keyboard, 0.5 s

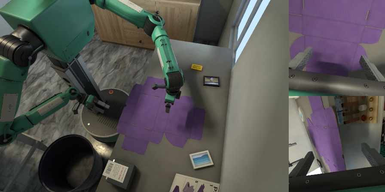R -327 916 471, 79 56 -24, -54 83 18, 110. L 74 842 461, -4 100 1, 31 1 95, 110. Base. Camera 1812, -7 85 52, 100 9 0

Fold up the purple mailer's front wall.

L> a25 f41 s15 i1 q1 j1
